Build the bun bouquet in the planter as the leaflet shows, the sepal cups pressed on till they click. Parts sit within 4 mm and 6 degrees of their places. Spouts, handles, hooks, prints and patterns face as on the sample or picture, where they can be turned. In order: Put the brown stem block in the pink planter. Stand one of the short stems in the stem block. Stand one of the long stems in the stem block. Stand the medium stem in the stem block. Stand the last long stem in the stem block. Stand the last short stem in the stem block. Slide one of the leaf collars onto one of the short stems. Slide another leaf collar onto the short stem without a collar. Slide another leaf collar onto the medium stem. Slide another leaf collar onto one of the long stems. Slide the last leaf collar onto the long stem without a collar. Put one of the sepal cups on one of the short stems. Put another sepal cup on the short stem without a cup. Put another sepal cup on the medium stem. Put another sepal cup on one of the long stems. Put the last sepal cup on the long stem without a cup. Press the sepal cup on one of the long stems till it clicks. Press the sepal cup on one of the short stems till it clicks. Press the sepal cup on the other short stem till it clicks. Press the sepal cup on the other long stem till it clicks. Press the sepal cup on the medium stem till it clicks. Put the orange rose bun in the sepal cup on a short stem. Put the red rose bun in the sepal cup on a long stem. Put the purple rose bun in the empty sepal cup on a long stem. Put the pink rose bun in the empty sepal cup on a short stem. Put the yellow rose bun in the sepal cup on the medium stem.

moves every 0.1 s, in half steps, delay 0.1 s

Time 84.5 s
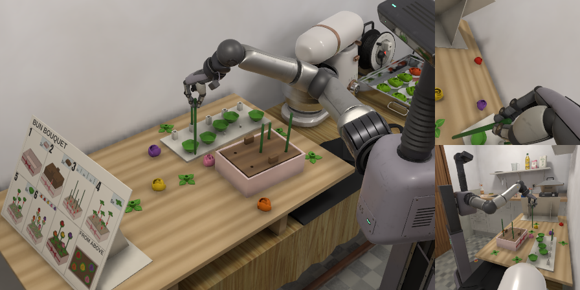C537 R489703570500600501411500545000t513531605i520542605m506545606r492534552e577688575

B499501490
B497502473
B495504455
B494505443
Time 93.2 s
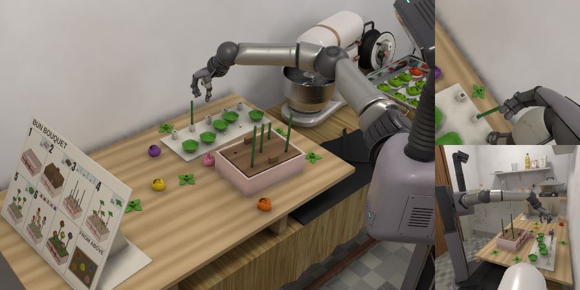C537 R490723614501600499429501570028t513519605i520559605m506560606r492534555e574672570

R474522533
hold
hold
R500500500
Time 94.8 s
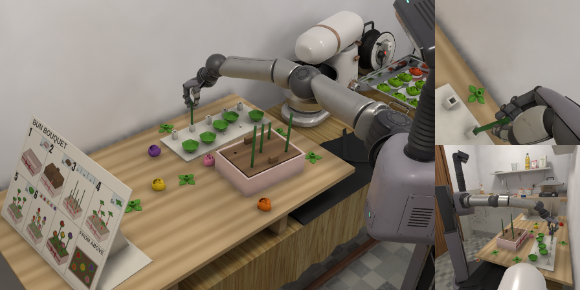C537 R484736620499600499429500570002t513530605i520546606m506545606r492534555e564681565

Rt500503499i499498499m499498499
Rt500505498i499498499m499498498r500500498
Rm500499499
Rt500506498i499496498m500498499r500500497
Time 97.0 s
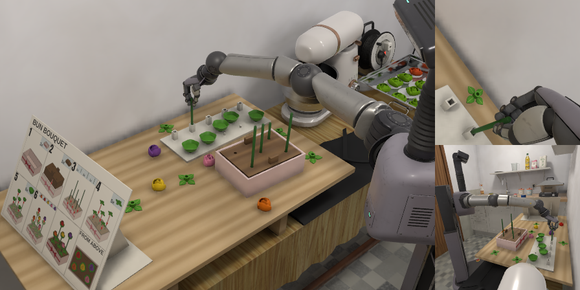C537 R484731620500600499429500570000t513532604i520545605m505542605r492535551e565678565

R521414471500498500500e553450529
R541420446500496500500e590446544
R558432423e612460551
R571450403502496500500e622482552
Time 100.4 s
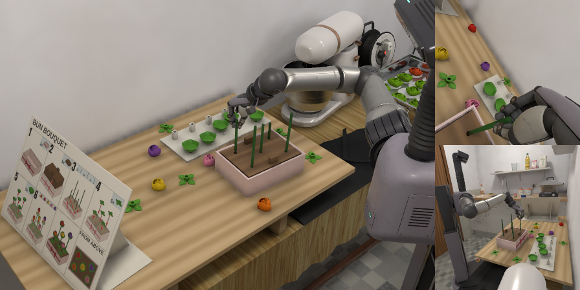C537 R519721571500600501423499564000t512532604i520545605m505542605r492535551e609688580

R500514498
Rt501504499i499496499
hold
hold
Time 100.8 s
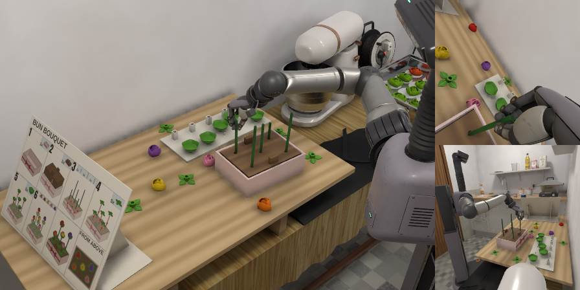C537 R519722571499600501423499564000t512533604i520545605m505541604r492535551e609688580

hold
R500500498
R500496498
R500492500
R500490500
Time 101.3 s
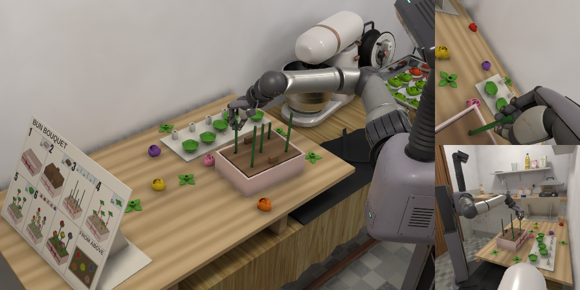C537 R519722571500600500423499564000t512533604i520545606m505541604r492535551e609688580

R500490498
hold
hold
hold
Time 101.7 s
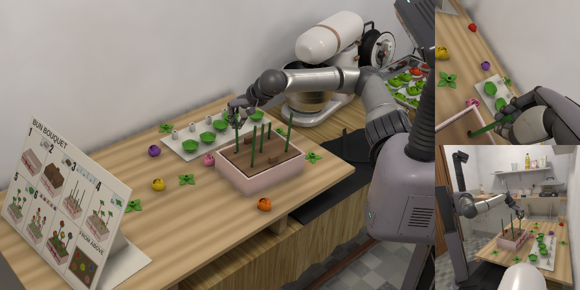C537 R519721571500600501423499564000t512533604i520545606m505541604r492535551e609688580

hold
R494498500
R488498501
hold
R492500502
hold
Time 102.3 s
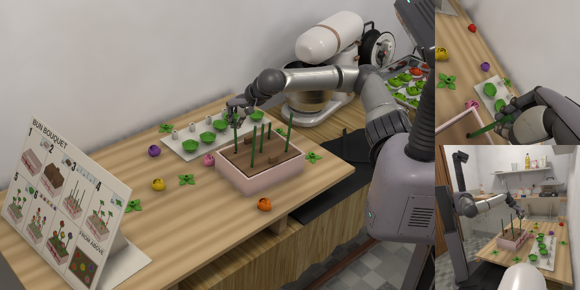C537 R518721572500600501423499564000t512533604i520545606m505541604r492535551e608687580

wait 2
R500498496
R500500494
R500502494
R500506496
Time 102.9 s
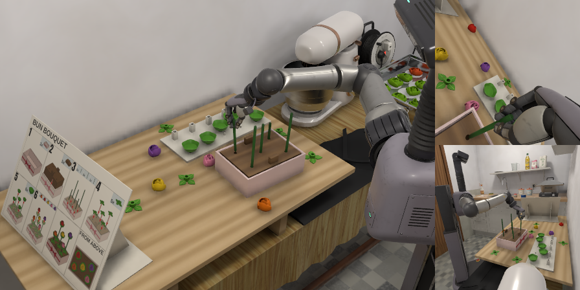C537 R517721571500600501423499564000t512533604i520545606m505541604r492535551e608686580

R500512498
R500516498
R502516498
R502512498
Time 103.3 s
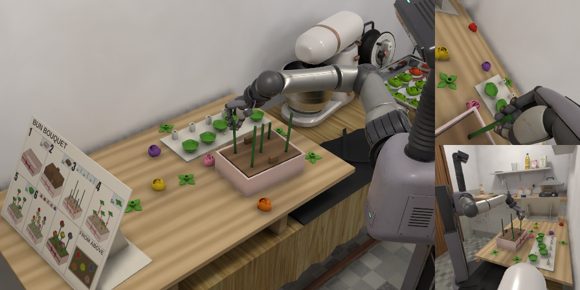C537 R518723571500600500423500564000t512533604i520545606m505541604r492535551e608687580

hold
R500504498
hold
hold
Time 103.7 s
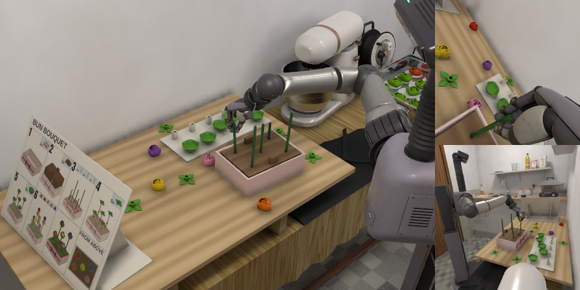C537 R518725571500600501423499564000t512533604i520545606m505541604r492535551e608687580

hold
R504508500498500504500
R510520502496500510500
R514536505495500514500
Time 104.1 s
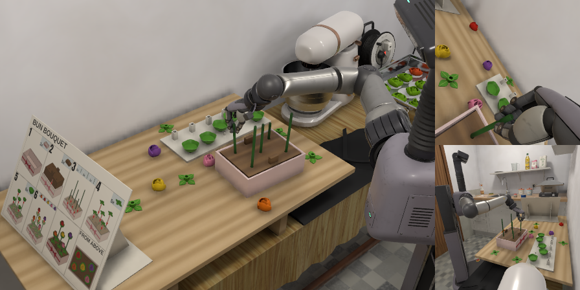C537 R518726571498600500423499564000t512533604i520545606m505541604r492535551e609689580

R514548505495500514500
R510552502498500510500
R504550502
R502538500
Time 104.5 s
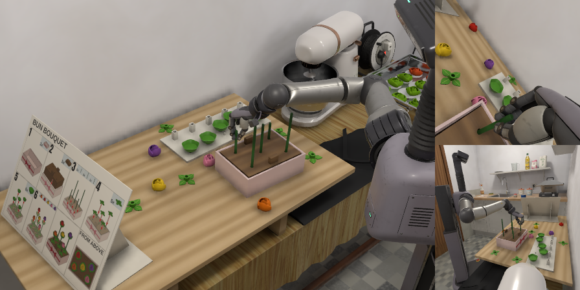C537 R520734572492600498424495564000t512533604i520545606m505541604r492535551e614695579

R500528500
hold
hold
hold
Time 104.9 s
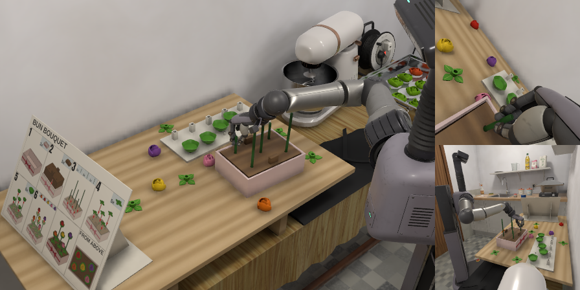C537 R520737572491600498424495564000t512533604i520545606m505541604r492535551e615696578

hold
Rt501502499i499498499m500501500
R500498498t501496500i500505500m501508501r500499502
R500496498t501489501i501512500m500516501r500499504
R500492500t500487501i500513500m500517501
R500484498i499510499m500513500
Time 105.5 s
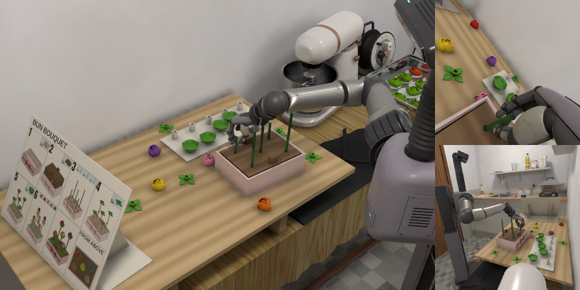C537 R520737573491600498424495564018t513524604i521555606m505554605r492534554e615696578

R500476498i499505500m500506500
R500462498m500502500
R500452498
R500452498
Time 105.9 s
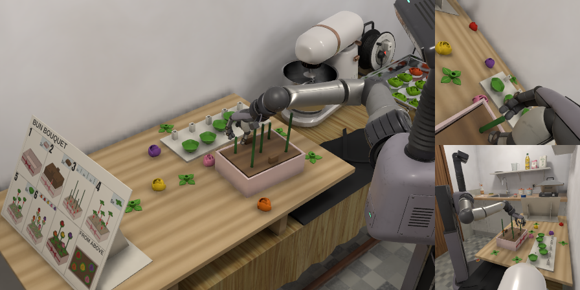C537 R520732573491600498424495564028t512520605i520560606m505560605r492534555e615695579

R500458498
R500474498
hold
hold
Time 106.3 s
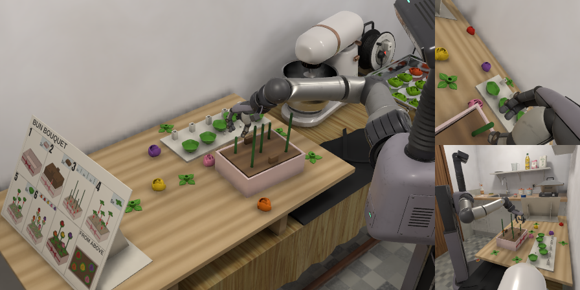C537 R520727573491600497424495564028t512519605i520560606m505560605r492534555e614695579

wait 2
Rt500499500i500501500m500499500
Rt500493501i499508501m499493497
Rt500482501i496519501m499482482
Rt500475500i494525499m500478466
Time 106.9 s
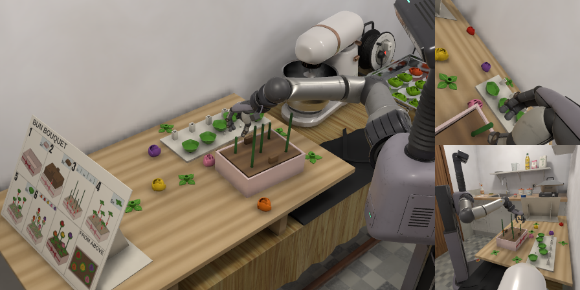C537 R520727573491600498424495564032t512516605i519565606m505555603r492534555e614695579

Rt501477498i495520497m501485466
Ri496511497
Rm500500490
Rm500500496
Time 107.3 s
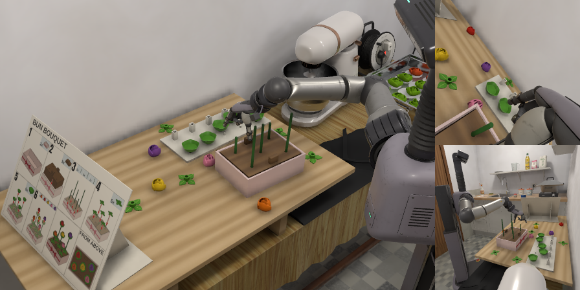C537 R520727573491600498424495564059t513491604i513588604m505536566r492534555e614695579

Rm500500497
R494492496t499512501i500491501
R488482491498498502500t499516501i500488501
R467480478496498502500t499514501i500488501
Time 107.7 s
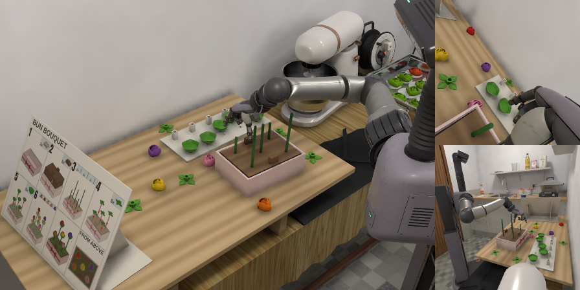C537 R519726572491600497423495564047t512499605i513581605m505536563r492534555e614694579

R436488461492496504500t500511500i500487500
R406504446490496506500t500512500i500487500
R387520435488494505500t500505500i500489500
R379534428488494507500t500503500i500495500
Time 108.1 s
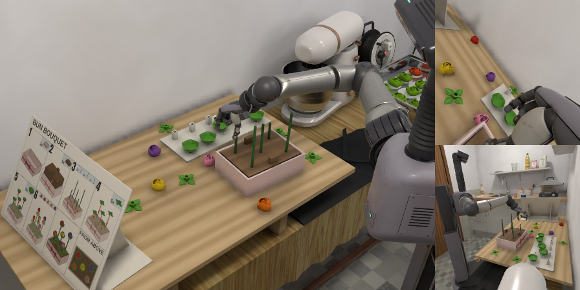C537 R507726565489599492422496563026t512512605i513566605m505536562r492534555e602680579

R375542426488494507500t500502500i500497500
R375550424486492507500i500499500
R375552424486492507500t501500500i500498500e365470440
R376556422486492509500t501503499i501495499m500500498r500500499e371496434
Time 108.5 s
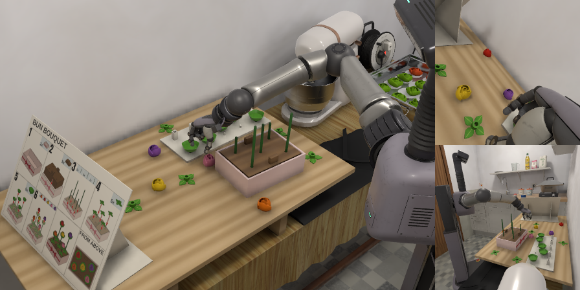C537 R487733554487598485420498560024t512514605i513563605m505536562r492534555e580667572

R378558422486494509500t500501500i500499500m500501500r500500501e377514428
R378560422486494509500t500501500i500501500e384532422
R379560424486494507500m500500501r500500501
R381560426486492507500
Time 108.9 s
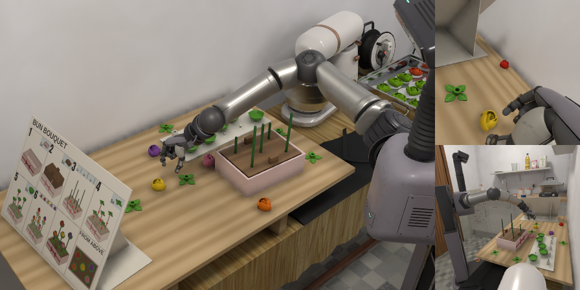C537 R467742542483596477418499557022t513515605i513562605m505537562r492534556e560670560

R383560428486492509500
R397554437488494509500
R418544450490496508500
R445528467
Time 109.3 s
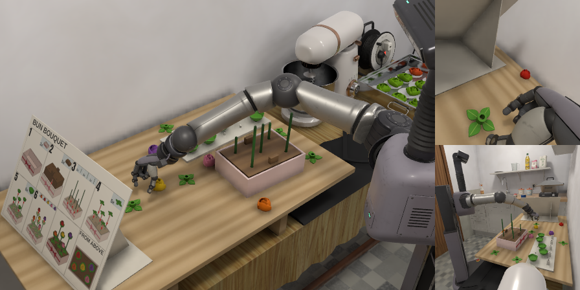C537 R450751532481593470416500554022t513515605i513563605m505537562r492534556e547681545

R471514483
hold
hold
hold
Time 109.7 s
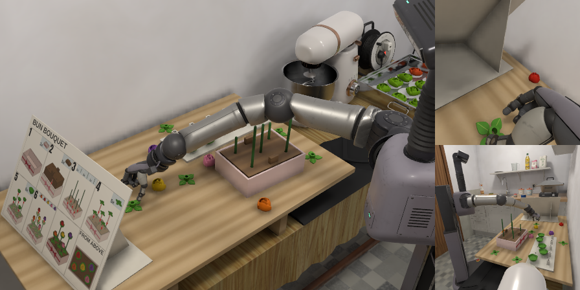C537 R446753530480593468416500554022t513515605i513563605m505537562r492534556e545685541

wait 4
R504496498
hold
hold
hold
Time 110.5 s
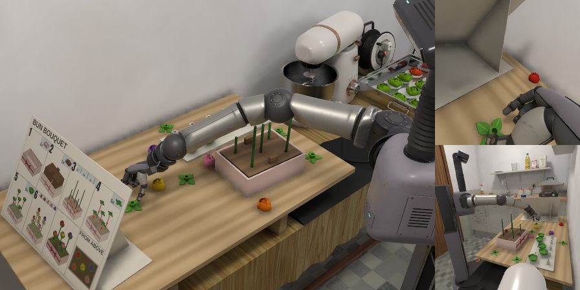C537 R447753530480593468416500554022t513515605i513563605m505537562r492534556e545685541

hold
R500508500t500505500i500496500
R500518500500498500500
R500530500t500505500i500496500
R500536500t500505500i500496500
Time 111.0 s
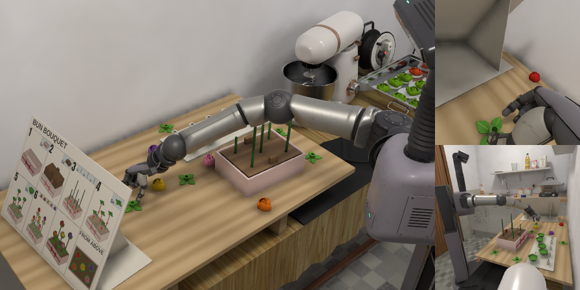C537 R446756530480593468415500553016t513519605i513559605m505536562r492534556e544687541

R500534500t500504500i500496500
R500528498t500504500i500496500
R502518498t500504500i500496500
Rt500504500i500496500
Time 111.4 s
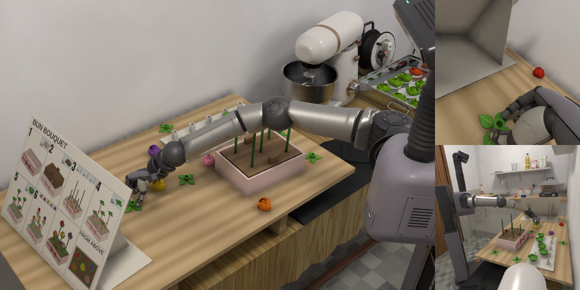C537 R446761530480593468415500553009t513524605i513555605m505536562r492534556e544691539

Rt500505500i500496500
Rt500501500i500499500
Rt500505498i501495498m500500499r500500499
Rt500506498i501493498m500500497r500500497
Rt500508498i501492498
Rm500500497
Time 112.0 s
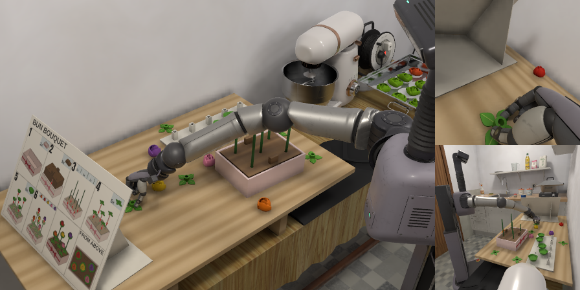C537 R446761530480593468415500553006t513526604i513553605m505537560r492534553e544691539

Rm500500497r500500498
Rr500500498
R500492498
R500478498500498502500t500507498m500500497r500500498
R508460510500492502500
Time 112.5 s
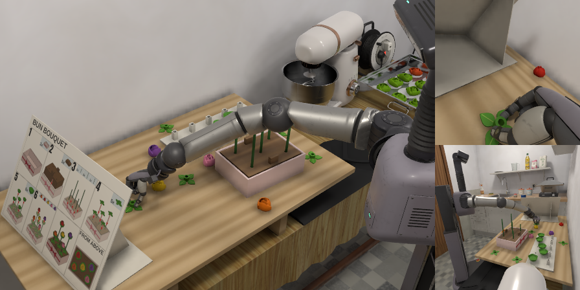C537 R446760530480593468415500553006t513527604i513553605m505537557r492534551e544690539

R521440531502484502500
R539430556500474500500m500501499r500501498e550468582
R558428577500466500500t500504499i500495499e567476601
R574432594500462500500i500496499m500500501r500501500e583488608
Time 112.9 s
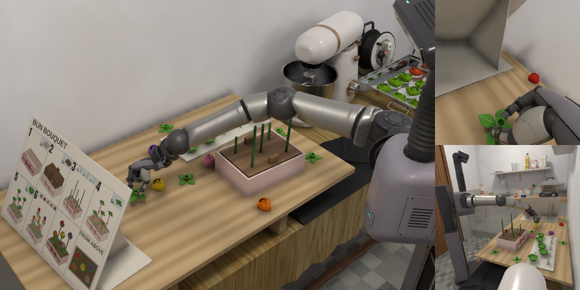C537 R451751537484593466410500543006t513527604i513553605m505537554r492535549e550685550

R583434598500458500500m500499502
R591440598500458500500t501504499r500500502
R596442597500456500500i501494498
R600446593500456500500t501505499
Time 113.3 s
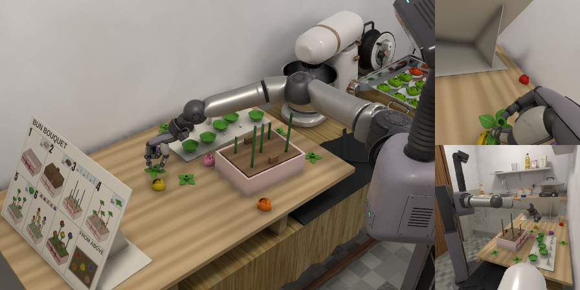C537 R465742553492593463403500522006t513527604i513553605m505536556r492535550e564684565

R604448589500456500500t501507498i501493498m500501500r500500499
R610452583500456500500t501508498i501493498m500501499
R614454579500458500500r500500498
R619456574500458500500m500500499
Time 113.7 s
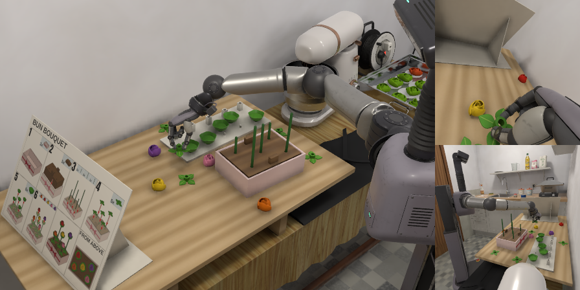C537 R482734567501593462400500499006t513527604i513553605m505537555r492535549e577684573

R623458568502458500500
R627460562500456500500
R629464556500456500500
R634466550500456500500
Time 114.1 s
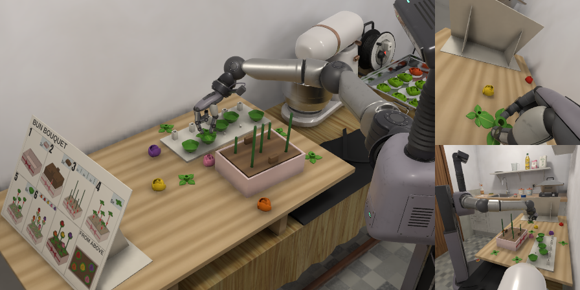C537 R502728578509593464403500476006t513527604i513553605m506537555r492535548e590683578

R636468542500458498500
R636472536500458498500
R637476530500460498500
R621486524500464498500
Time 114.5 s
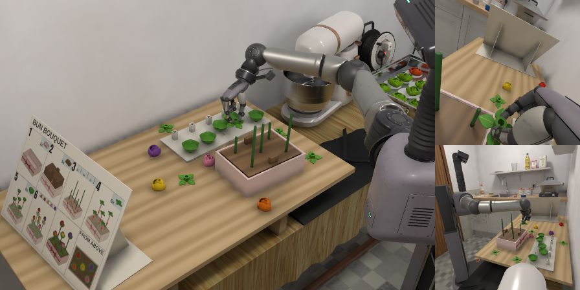C537 R524723585516593467411499455006t513527604i513553605m506537555r492535548e602684580

R595496515502470498500
R562502507502480498500
R532504504t502506499i501494499
R512502501500496498500t501504499i500496499r500500501
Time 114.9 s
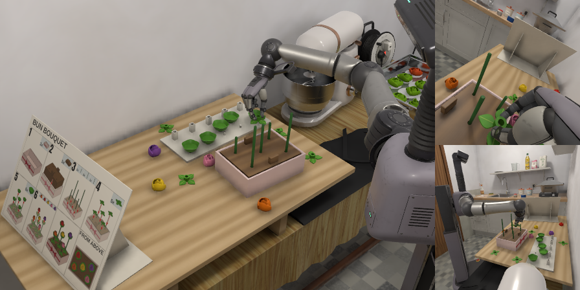C537 R536723587521593470418500443006t513527604i513553605m506537555r492535548e609685580

Rm500500501
R500500498m500500502r500500502
Ri501495499
hold
hold
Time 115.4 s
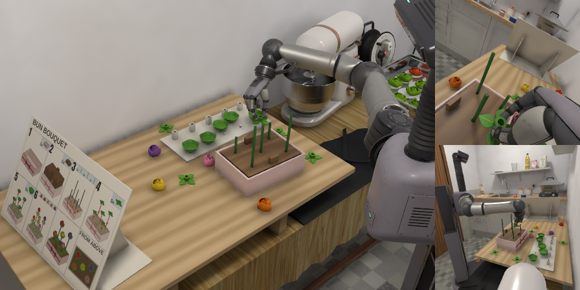C537 R537723587521593470418500443006t513526605i513553605m506537556r492535550e609685580

hold
R498500498
hold
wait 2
R510498504500504500500
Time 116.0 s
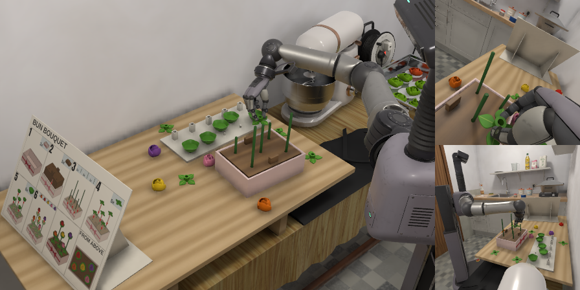C537 R537723587521593470418500443006t513526605i513553605m506537556r492535550e609685580

R522496511500510500500
R539500522500516500500
R549504526500522500500e554502497
R545512524500522500500e550500496
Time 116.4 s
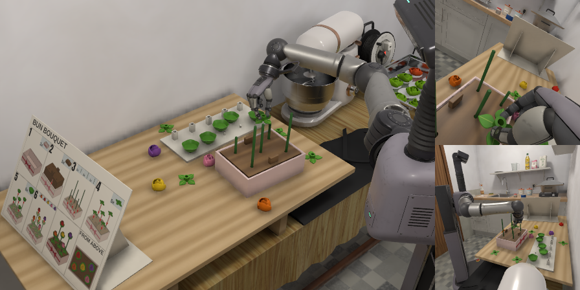C537 R541724590519593468414500449006t513526605i513553605m506537556r492535550e614686579

R531518515502518500500
R516518507
R506516502
R502514500
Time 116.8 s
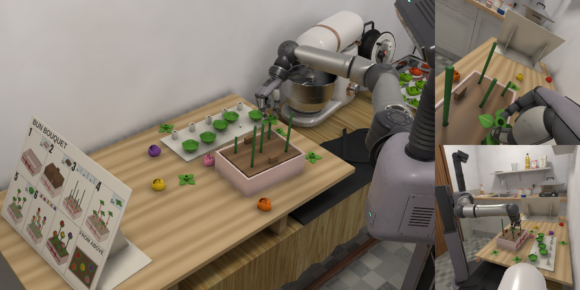C537 R545726592517593467410500456006t513526605i513553605m506537556r492535550e619685579

R500512498
R500514498
R500516498
R500520498
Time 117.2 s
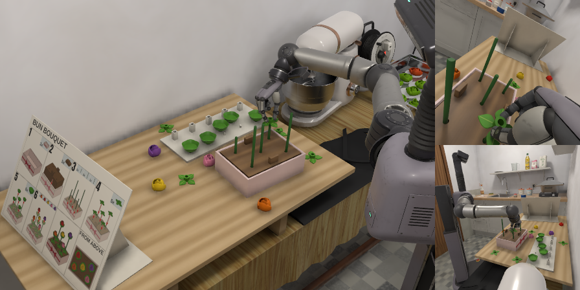C537 R545729592517593467410500456006t513526605i513553605m506537556r492535550e619686579

R500526498
R500544498
R500560498
R500562498
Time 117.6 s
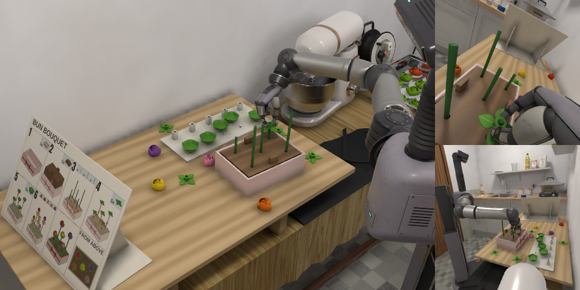C537 R545735592517593467410500456006t513526605i513553605m506537556r492535550e619686579

R500554498
R500538498
R500524498
hold
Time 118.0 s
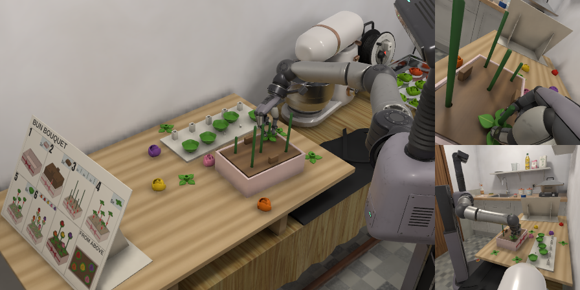C537 R545743592517593467410501456006t513526605i513553605m506537556r492535550e617686579

hold
hold
R498500498
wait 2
R500498498t500502499i500497499
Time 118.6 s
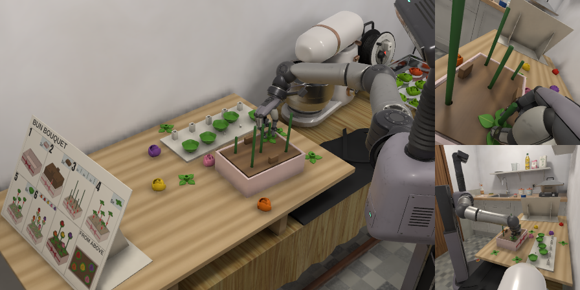C537 R545743592517593467410501456006t513526605i513553605m506537556r492535550e617686579

R500496498t500501500i500501500
R500492498t500499500i500502500
R500488498t500497500i500503500
R500478498t500496500i500503500
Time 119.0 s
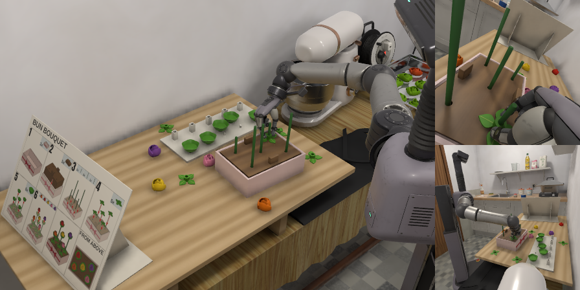C537 R545743592517593467410501456009t513525605i513555606m506537557r492535550e617686579

R500466500t500492500i500507500m500500501r500500501
R500460502500504498500t500492500i500507500m500500502r500499503
R498460506500508500500m500500504r500499504
R495470518500516500500m500500504
